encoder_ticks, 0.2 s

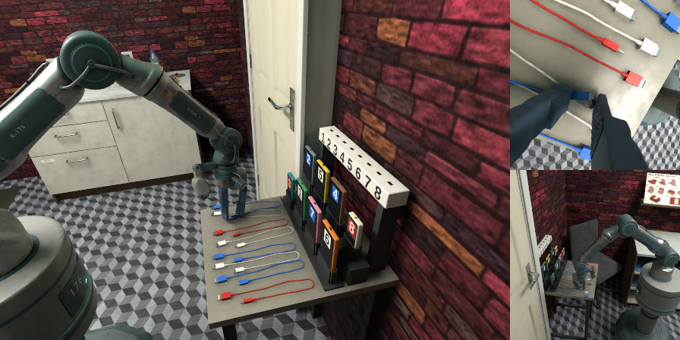R joints -16 50 90 -11 50 -78, 593 120 760, -11 -18 -98, -97 -19 14, 32. Torso joints 104. Base. Camera 559 -602 1360, 15 84 -52, 97 -22 -6
1871,2612,3069,1923,2615,1156,32,104,0,0,2048

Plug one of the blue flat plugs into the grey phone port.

1871,2612,3068,1924,2616,1157,32,104,0,0,2048
